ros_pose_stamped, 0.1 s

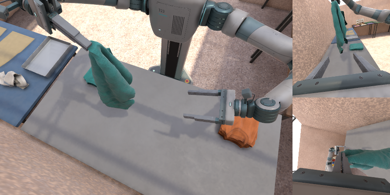R 623 -129 627, 15 87 -46, 0 -47 -88, 3. L 583 235 375, 13 -93 -34, -99 -12 -5, 101. Base. Camera 855 193 979, -35 -21 -91, -39 92 -6
right_pose: {position: {x: 0.6225, y: -0.1288, z: 0.6275}, orientation: {x: -0.854, y: 0.041, z: -0.063, w: 0.515}}
right_gripper: {position: 0.0034}
left_pose: {position: {x: 0.5833, y: 0.2350, z: 0.3749}, orientation: {x: 0.602, y: -0.555, z: 0.443, w: 0.365}}
left_gripper: {position: 0.1006}
base: {forward: 0.0000, left: 0.0000, turn_left: 0.000}

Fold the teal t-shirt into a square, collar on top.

right_pose: {position: {x: 0.6228, y: -0.1294, z: 0.6277}, orientation: {x: -0.853, y: 0.041, z: -0.063, w: 0.516}}
right_gripper: {position: 0.0024}
left_pose: {position: {x: 0.5832, y: 0.2345, z: 0.3747}, orientation: {x: 0.602, y: -0.555, z: 0.443, w: 0.365}}
base: {forward: -0.0001, left: 0.0001, turn_left: 0.000}
